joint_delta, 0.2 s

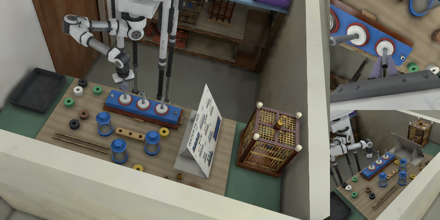R joints 62 103 -86 138 -78 82 35, 558 50 172, 0 1 -100, 65 -76 -1, 15. Torso joints 667. Base. Camera 1562 504 1446, -59 -12 -80, -29 96 7

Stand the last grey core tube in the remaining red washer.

R496494480502482492503485
